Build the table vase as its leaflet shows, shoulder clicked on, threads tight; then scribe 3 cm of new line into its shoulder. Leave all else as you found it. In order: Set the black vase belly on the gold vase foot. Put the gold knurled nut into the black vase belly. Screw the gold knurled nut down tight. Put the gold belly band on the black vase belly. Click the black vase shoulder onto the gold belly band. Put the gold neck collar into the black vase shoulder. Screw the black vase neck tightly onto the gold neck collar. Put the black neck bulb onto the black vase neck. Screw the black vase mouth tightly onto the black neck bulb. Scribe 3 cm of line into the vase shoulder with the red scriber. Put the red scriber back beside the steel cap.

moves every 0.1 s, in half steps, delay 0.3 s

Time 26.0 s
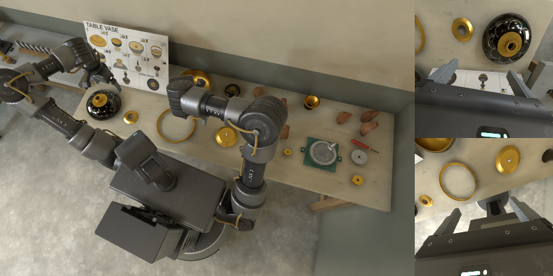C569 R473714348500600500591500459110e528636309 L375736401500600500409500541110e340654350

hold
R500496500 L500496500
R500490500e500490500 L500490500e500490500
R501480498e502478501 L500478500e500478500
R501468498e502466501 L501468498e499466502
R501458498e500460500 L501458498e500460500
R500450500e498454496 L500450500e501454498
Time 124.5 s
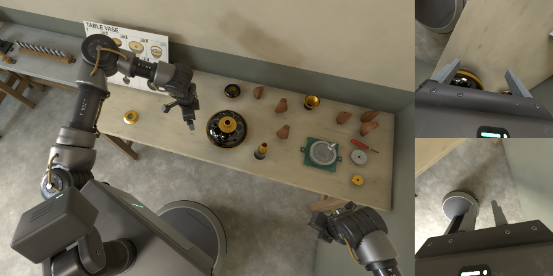C569 R585732248500600500585500448034e596645192 L468739361501600500487500599102e413643367

L392534525500502500500
L392534525
L394534524e399540486
L392534525e394540479
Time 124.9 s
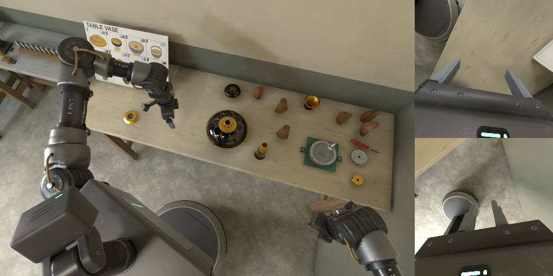C569 R585732248500600500585500448034e596645192 L443747367500600500488500599102e386649368

L393534528e403530474
L391534527502502501500e405532468
L392534525e413534464
L396532523
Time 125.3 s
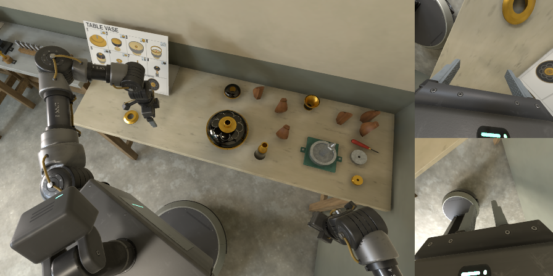C569 R585732248500600500585500448034e596645192 L423753372501600500488500599102e370655366

L409528523500500500500
L425524517
L452516512
L475508507
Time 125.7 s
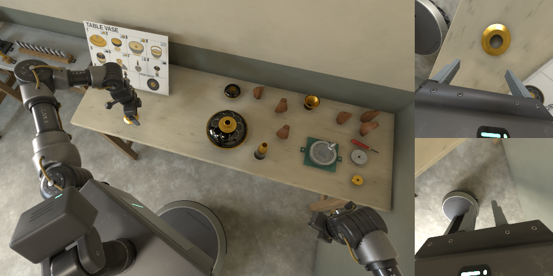C569 R585732248500600500585500448034e596645192 L401761377500600500489500599102e352661359

L493502502
hold
hold
hold
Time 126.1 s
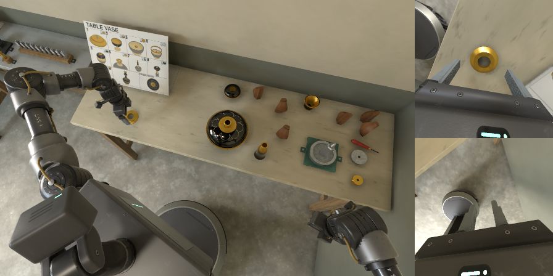C569 R585732248500600500585500448034e596645192 L390764380501600500490500599102e345663354

L500504500
L500512500
L500526500
L500538500
L501540498e511526505
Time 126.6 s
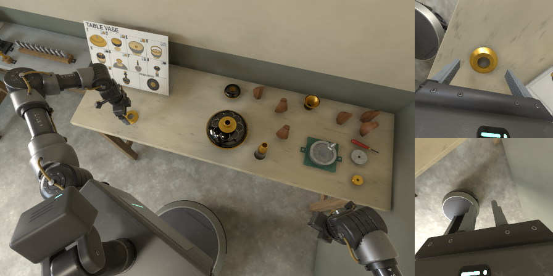C569 R585732248500600500585500448034e596645192 L390765380500600500489500599102e345663354

L500534500
L500522500
L500510500
hold
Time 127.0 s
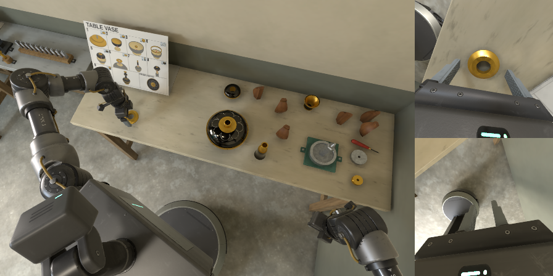C569 R585732248500600500585500448034e596645192 L390772380500600500489500599102e347667356

hold
hold
L500500500500500500460
L500500500500500500460
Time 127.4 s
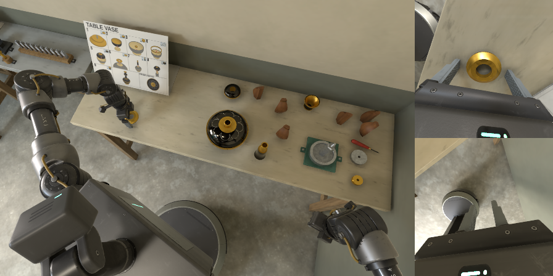C569 R585732248500600500585500448034e596645192 L390774380500600500489500599102e347668356

L500500500502500501460
L500500500502500501460
L500500500500500500460
L500500500500500500490
L500500500500500500490
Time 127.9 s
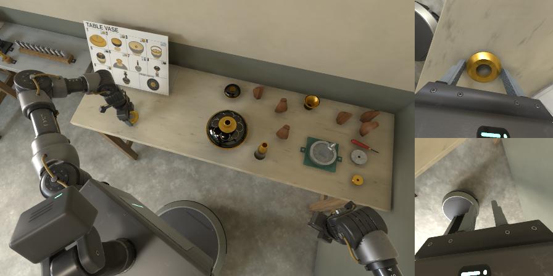C569 R585732248500600499585500448034e596645192 L390774380500600501489499599075e347668356

L500500500500500500490
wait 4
L500496500
L500488500
L500468500
L500446500
L500422500
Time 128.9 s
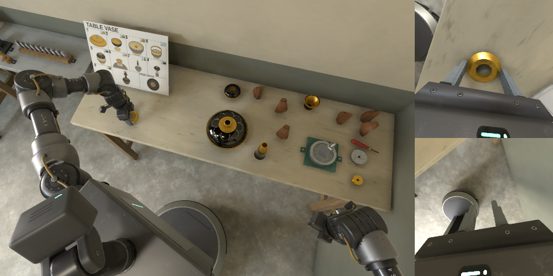C569 R585732248500600500585500448034e596645192 L390774380500600501489499599073e347668356

L501408498
L500408497
L500422500
L500450500
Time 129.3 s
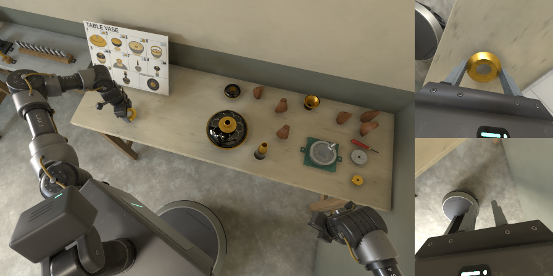C569 R585732248500600499585500448034e596645192 L390764380500600501489499599073e344665354

L500474500
L500490500
hold
hold
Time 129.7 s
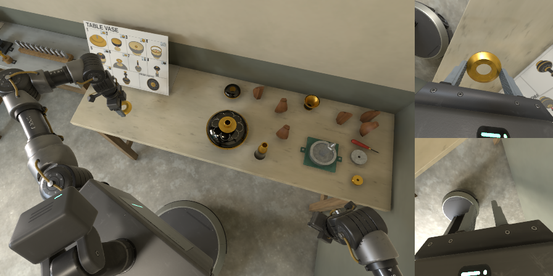C569 R585732248500600500585500448034e596645192 L390748380500600501489499599073e341660351

hold
B503500495
B513500481
L503500502 B525499462
R506504502 B535498448
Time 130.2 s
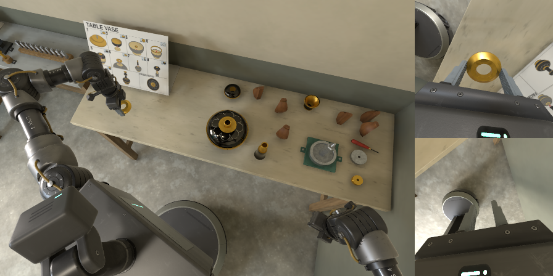C569 R585732248500600499585500448034e596645192 L390747380500600501489499599073e341660351

B538498444
R506504499 L506498499 B535498450
B525499463
B512500482
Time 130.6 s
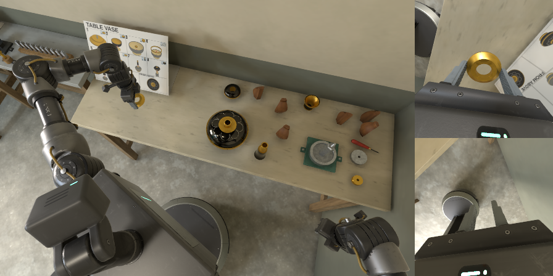C569 R593732239500600499579499438034e599645181 L416747394500600501501499600073e368660374

hold
R493494500 L490498497
hold
R503502502
